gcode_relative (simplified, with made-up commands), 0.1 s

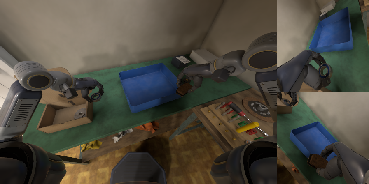R 397 -213 242, 0 0 -100, 82 57 0, 33, tips 14 22 125, 23 69 125, 6 70 125, -10 44 56, -22 42 51. L 401 218 172, 0 0 -100, -82 57 0, 43, tips 15 -15 124, 24 -73 125, 7 -73 125, -10 -43 56, -22 -42 51. Base. Head 0 50. Camera 111 -1 552, 64 0 -77, 0 -100 0

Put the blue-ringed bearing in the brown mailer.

T1 G91 G1 X-0.1 Y0.3 Z0.1 A0.0 B0.0 C0.0 S17.7
T2 G91 G1 X0.0 Y0.0 Z0.0 A-0.1 B0.0 C0.0 S28.4
M100 (base) -8.0 29.9 1.7
